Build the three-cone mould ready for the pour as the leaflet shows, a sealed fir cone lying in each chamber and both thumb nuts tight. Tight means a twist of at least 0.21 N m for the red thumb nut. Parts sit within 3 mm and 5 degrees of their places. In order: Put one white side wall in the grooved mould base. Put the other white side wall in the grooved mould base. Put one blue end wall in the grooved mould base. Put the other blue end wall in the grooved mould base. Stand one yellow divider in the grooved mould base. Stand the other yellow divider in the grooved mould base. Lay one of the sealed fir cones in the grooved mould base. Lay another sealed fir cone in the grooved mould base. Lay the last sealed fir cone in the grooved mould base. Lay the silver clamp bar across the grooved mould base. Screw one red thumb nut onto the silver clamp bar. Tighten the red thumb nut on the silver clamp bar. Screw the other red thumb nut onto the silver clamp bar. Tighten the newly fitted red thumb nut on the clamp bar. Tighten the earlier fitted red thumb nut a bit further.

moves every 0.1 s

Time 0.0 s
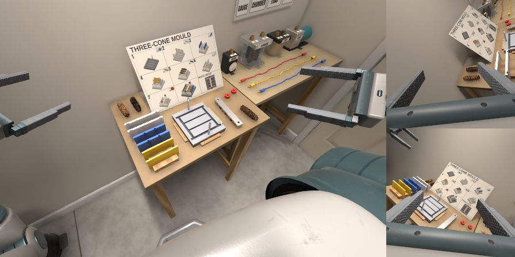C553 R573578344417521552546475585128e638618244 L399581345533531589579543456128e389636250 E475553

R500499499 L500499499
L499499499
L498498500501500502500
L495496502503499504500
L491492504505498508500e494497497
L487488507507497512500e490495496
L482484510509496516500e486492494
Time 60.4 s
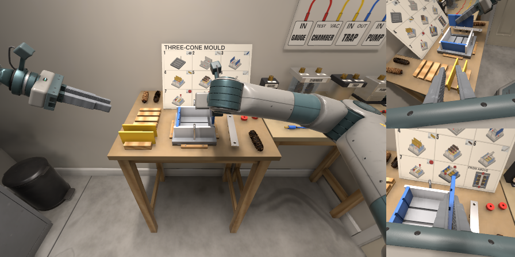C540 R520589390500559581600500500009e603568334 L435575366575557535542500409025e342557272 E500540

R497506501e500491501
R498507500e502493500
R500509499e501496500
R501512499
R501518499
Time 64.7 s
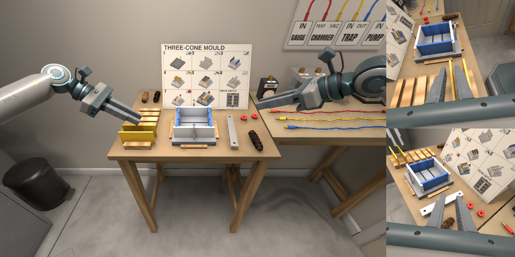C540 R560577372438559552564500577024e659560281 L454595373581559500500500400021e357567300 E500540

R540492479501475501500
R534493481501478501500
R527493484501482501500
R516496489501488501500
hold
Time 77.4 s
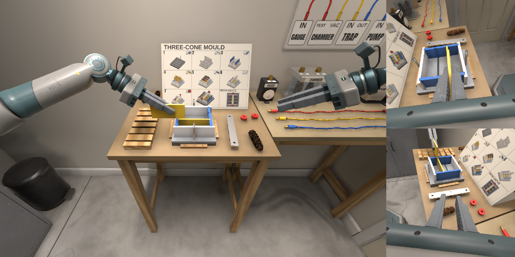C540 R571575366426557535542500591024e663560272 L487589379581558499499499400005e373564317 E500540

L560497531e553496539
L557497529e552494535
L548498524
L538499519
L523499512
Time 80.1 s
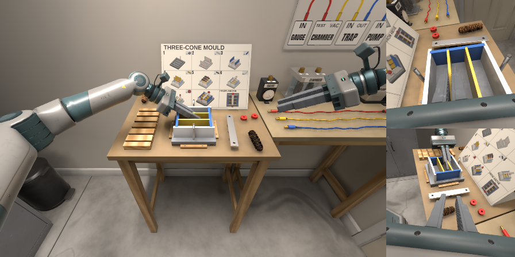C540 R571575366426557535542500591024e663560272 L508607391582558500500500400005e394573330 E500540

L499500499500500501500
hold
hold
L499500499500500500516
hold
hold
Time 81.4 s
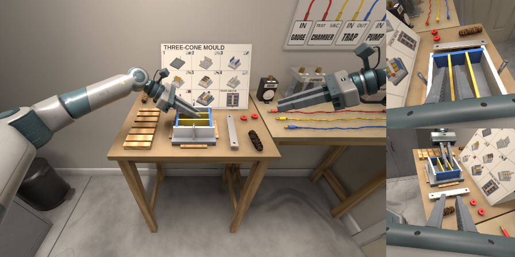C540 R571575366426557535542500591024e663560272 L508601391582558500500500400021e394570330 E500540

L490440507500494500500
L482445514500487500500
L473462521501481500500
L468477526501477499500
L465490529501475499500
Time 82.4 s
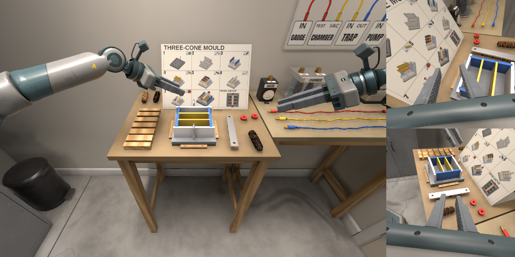C540 R571575366426557535542500591024e663560272 L488583408572557540548501412046e379552322 E500540

L461498529502474499500
L460498529502474499500e491483491
L460498529501474499500e495484494
L460498529501474499500
L460498528501473499500
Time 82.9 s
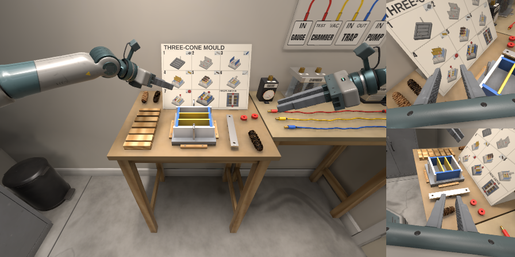C540 R571575366426557535542500591024e663560272 L474582420555556562575501434046e375545318 E500540

L459498528501473499500
L459499528501473499500
L459498527501473499500
L459498527501473499500
L458498526502473500500e511503509
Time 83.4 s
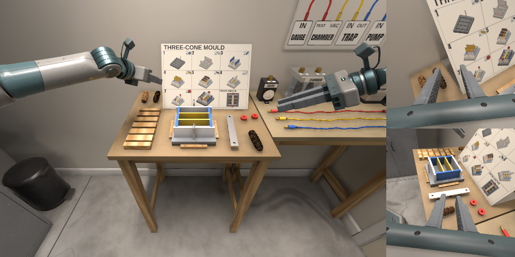C540 R571575366426557535542500591024e663560272 L459582431531555578593500463046e376546319 E500540

L458498526502473500500e514503511
L458499525502474500500e516501512
L459506525501474499500
L460517523501475499500
L469534518501480500500
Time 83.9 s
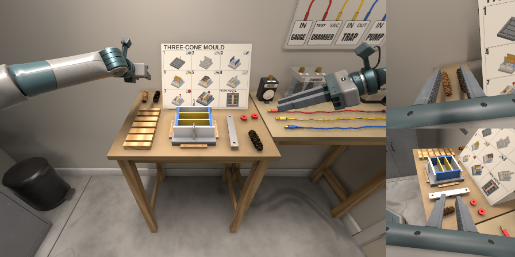C540 R571575366426557535542500591024e663560272 L443583441503554584600500496046e381547323 E500540

L479548511501487500500
L489550505501493500500e508527507
L494544501e505524505
L498528499
hold
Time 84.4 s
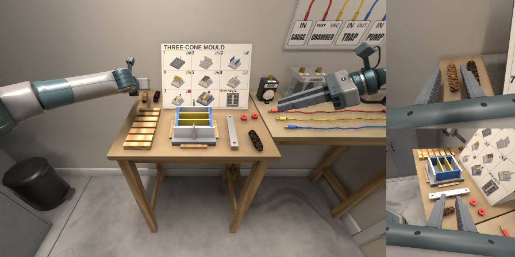C540 R571575366426557535542500591024e663560271 L438600444493553585600500508046e384556325 E500540

hold
hold
hold
hold
L500512499500499500500
L501524498
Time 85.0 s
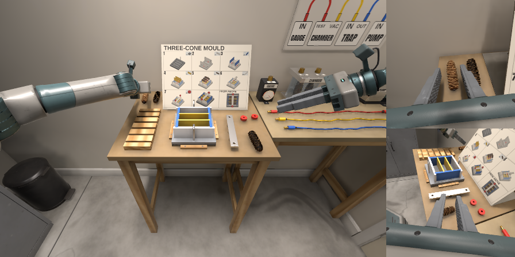C540 R571576366426557535542500591024e663560272 L438603444493553585600500508046e384558325 E500540

L501533498
L500533498
L499523499
hold
hold
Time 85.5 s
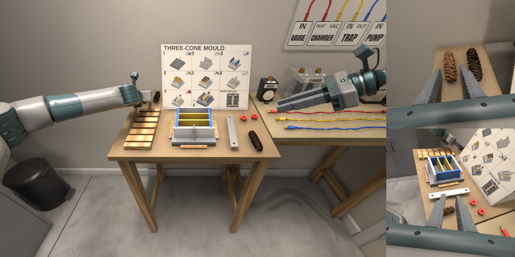C540 R571576366426557535542500591024e663560271 L438613444493553585600500509046e385564326 E500540

L499501498500500500460
L499500499500500500460
L499500499500500500460
L499499499
hold
hold
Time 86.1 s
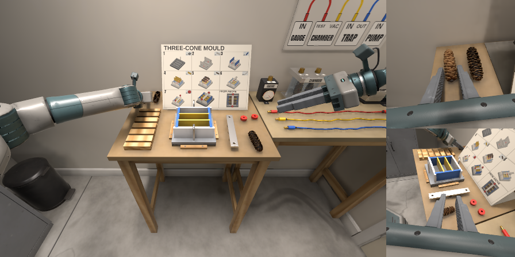C540 R571576366426557535542500591024e663560271 L438614444493553584600500509029e385565326 E500540

L499499499500500500490
L499499499500500500490
L499499499500500500490
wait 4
L500486499e503491503
L500473499e500483501
L500454499e500474501
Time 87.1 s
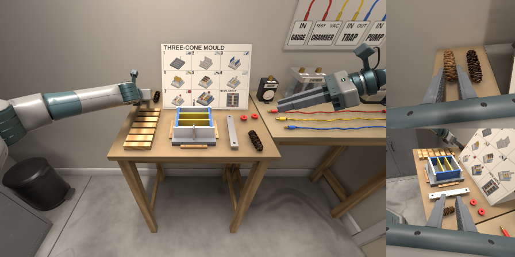C540 R571575366426557535542500591024e663560271 L438609444493553585600500509028e385562326 E500540

Re499501502 L499441497e499468499
L500434491498503500500e494462495
L501435482497507501500
L502450469495513501500
L504468457493518502500
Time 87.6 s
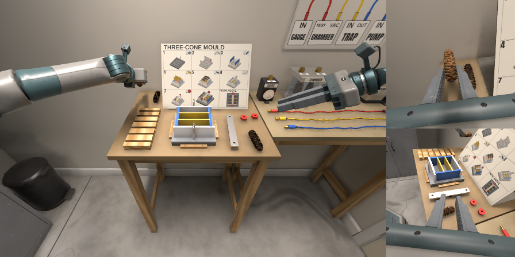C540 R571575366426557535542500591024e662559272 L439587438498556583600501501028e381549323 E500540

L503485448492522502500
L504495444491524502500e462487466
L504500442491525502500
L505501441490525502500
L505502441490525502500
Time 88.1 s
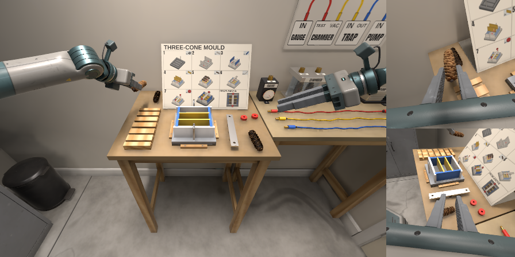C540 R571575366426557535542500591024e663559272 L441585418520565574596503471028e367544310 E500540

L506502442490525502500
L509501445491525503500
L513501450491525503500e487494483
L520501457492525504500
L527500466492525505500
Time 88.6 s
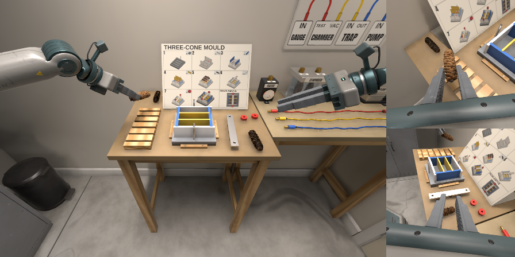C540 R571575366426557535542500591024e663559272 L445586399538573556581502442028e359542301 E500540

L535499477493525506500
L542498486494525507500
L548498493495525508500
L552497497495525508500
L554496499496525508500
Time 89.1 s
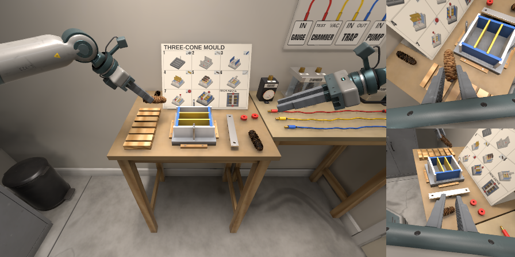C540 R571575366426557535542500591024e663559272 L462585395546581536558503419028e368539310 E500540

L554496500496524508500
L554496501496524508500e554492540
L554496501496524508500e558490538
L553497501496524508500
L553497501497524508500
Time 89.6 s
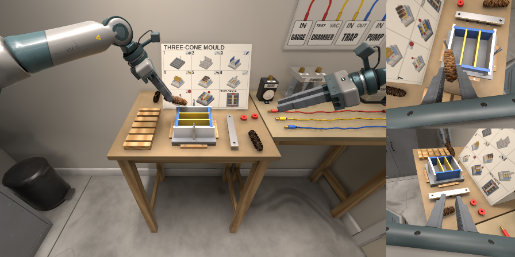C540 R571575366426557535542500591024e663559272 L482584396545588516529503404028e388536325 E500540

L551496501497523508500
L548496500497522508500
L540496500497519507500
L532497500498515505500
L520498499
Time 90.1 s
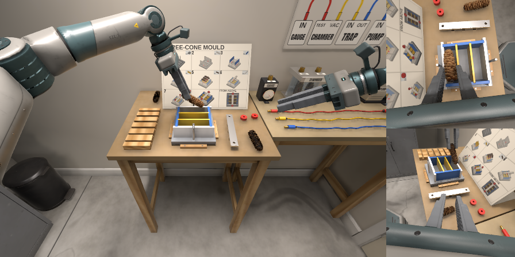C540 R571575366426557535542500591024e662559271 L498583396539592501503500400028e410534335 E500540

L510499499500505501500
hold
L500499499500501500500
hold
hold
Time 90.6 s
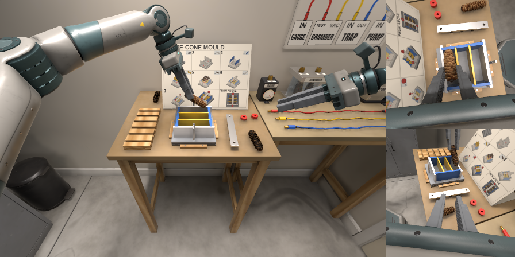C540 R571575366426557535542500591024e662559272 L500583396538592500500500400028e415534336 E500540

L499507499
L499516499500500501500
L499524499
L500527499
L501525498
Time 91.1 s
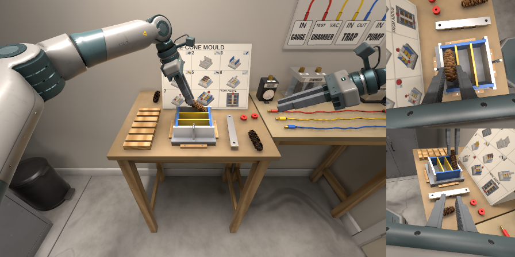C540 R571575366426557535542500591024e662559271 L500590396537593500500500400028e414537337 E500540

L500522498
L500519498
L500516499
L500510499
hold
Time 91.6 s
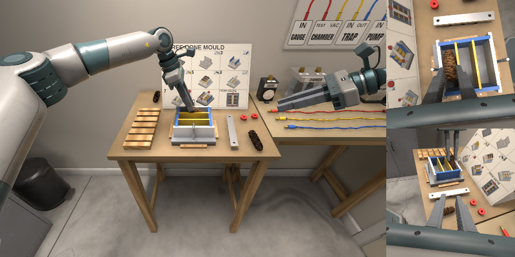C540 R571575366426557535542500591024e662559271 L501597396537593500500500400028e414541337 E500540

hold
hold
hold
L499500499500500500512
hold
hold
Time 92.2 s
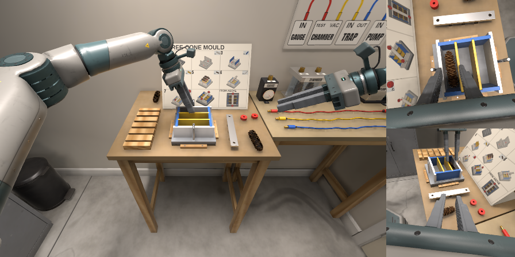C540 R571575366426557535542500591024e662559272 L501597396537593500500500400040e414541337 E500540

hold
hold
hold
L499499498500500504460
L498499498500500508500
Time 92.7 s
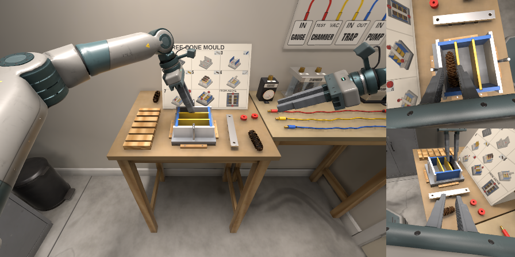C540 R571575366426557535542500591024e663559272 L501598396536593500500500400017e414541337 E500540

L498500498500500514500
L497500499500500518500
L498499498500500521500
L497500499500500523500
L497505498501500521500
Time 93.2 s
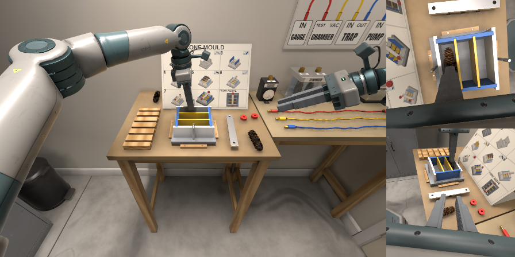C540 R571575366426557535542500591024e662559272 L500598396513599499500499400000e426535339 E500540

L497512498501500517500
L497517498501500511500
L497517499
L498513499
hold
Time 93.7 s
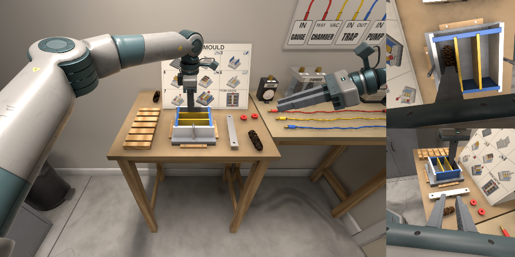C540 R571575366426557535542500591024e662559272 L500604396500600500500500400000e435535340 E500540

L501503500
L503500500
hold
hold
L500493499
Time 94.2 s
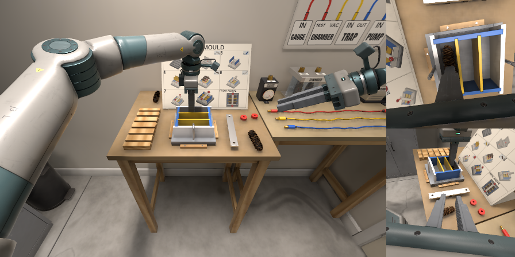C540 R571575366426557535542500591024e662559272 L501604396500600500500500400000e436535340 E500540

L500485499
L499478499
L499474499e507486497
L499476498
L499480499500500500540
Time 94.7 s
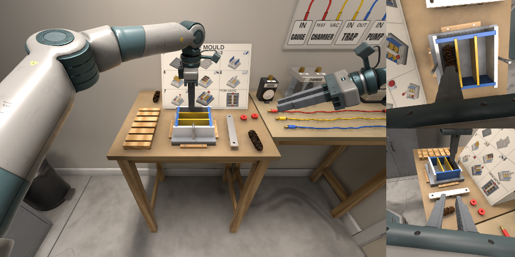C540 R571575366426557535542500591024e662559272 L501597396500600500500500400000e436531339 E500540

L499486499
L499490499
L499493499
hold
hold
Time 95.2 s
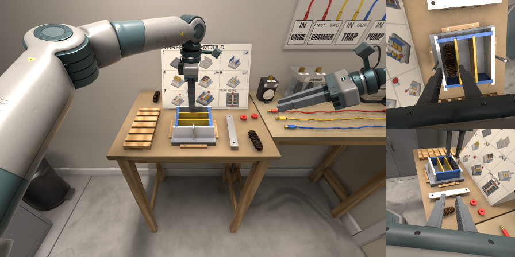C540 R571575366426557535542500591024e662559272 L501594396500600500500500400040e437529338 E500540

hold
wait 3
R497503498499504499522 L493493495500499498500
R496507498498509498500 L486487492501498494500
R494513497497515497500 L472484486502495489500
R492516496496520497500 L460484480504493484500
